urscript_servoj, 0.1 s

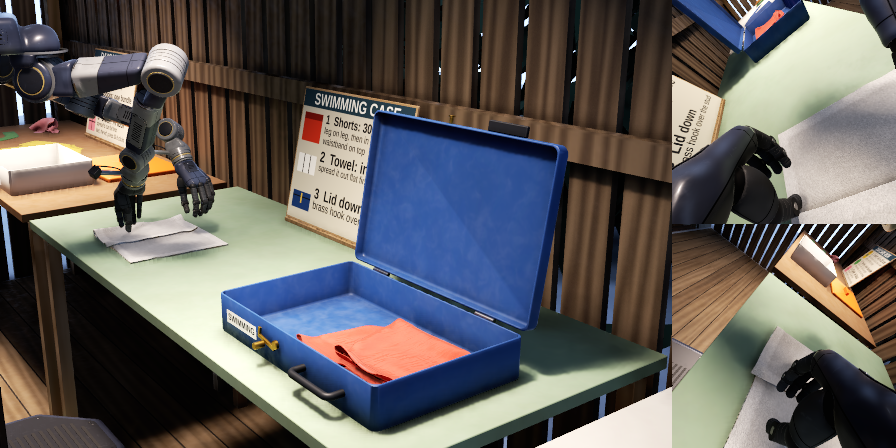R joints 44 91 -147 114 21 -3 41, 294 -110 79, 0 1 -100, 14 99 1, 34, tips 15 22 124, 21 71 125, 4 72 125, -13 72 122, -28 74 109. L joints 10 64 -94 61 94 -43 -42, 500 -84 77, 0 0 -100, -12 99 0, 34, tips 15 -23 124, 21 -71 125, 4 -71 125, -13 -72 122, -28 -73 109. Torso joints 689. Base. Camera -515 -2232 716, 55 79 -28, 82 -58 -1
servoj([0.7615, 1.5857, -2.5645, 1.9902, 0.3631, -0.0505, 0.7071]) # right
rq_move(165) # right
set_thumb([0.015, 0.022, 0.124]) # right
set_index([0.021, 0.071, 0.125]) # right
set_middle([0.004, 0.072, 0.125]) # right
set_ring([-0.013, 0.072, 0.122]) # right
set_little([-0.028, 0.074, 0.109]) # right
servoj([0.1816, 1.1203, -1.6468, 1.0606, 1.6328, -0.7536, -0.7333]) # left
rq_move(165) # left
set_thumb([0.015, -0.023, 0.124]) # left
set_index([0.021, -0.071, 0.125]) # left
set_middle([0.004, -0.071, 0.125]) # left
set_ring([-0.013, -0.072, 0.122]) # left
set_little([-0.028, -0.073, 0.109]) # left
set_torso([0.689])
set_base([0.000, 0.000, 0.0000])

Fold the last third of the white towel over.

servoj([0.8018, 1.5842, -2.5740, 1.9925, 0.3170, -0.0333, 0.7222]) # right
rq_move(133) # right
set_thumb([0.015, 0.016, 0.124]) # right
set_index([0.021, 0.077, 0.125]) # right
set_middle([0.004, 0.077, 0.125]) # right
set_ring([-0.013, 0.078, 0.122]) # right
set_little([-0.028, 0.080, 0.109]) # right
servoj([0.1482, 1.1248, -1.6500, 1.0469, 1.6130, -0.7320, -0.6762]) # left
rq_move(132) # left
set_thumb([0.015, -0.016, 0.124]) # left
set_index([0.021, -0.078, 0.125]) # left
set_middle([0.004, -0.078, 0.125]) # left
set_ring([-0.013, -0.078, 0.122]) # left
set_little([-0.027, -0.080, 0.109]) # left
